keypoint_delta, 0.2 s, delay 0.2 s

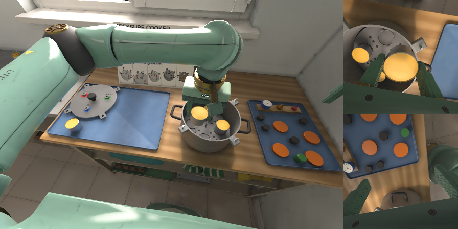R 442 288 201, 0 100 0, -13 0 -99, 110. L 86 341 249, 0 100 0, -97 0 24, 53. Base. Head 8 54. Camera 1316, 0 81 59, 100 0 0

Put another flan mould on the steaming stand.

R500500500500500500500500500 L548580497511499500492499502 B500500500
